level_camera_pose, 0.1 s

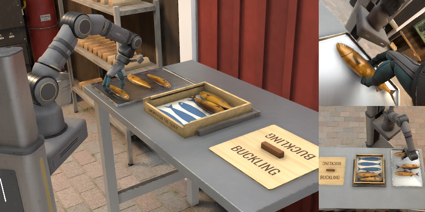R -220 639 1633, 0 100 0, -84 0 -55, 45, tips 13 10 105, 18 67 106, 4 68 105. Base. Camera 1525, -2 41 91, 100 5 0
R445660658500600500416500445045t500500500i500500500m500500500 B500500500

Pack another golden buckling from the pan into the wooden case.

R445654658500600500416500445029t500509499i500492499m500496499
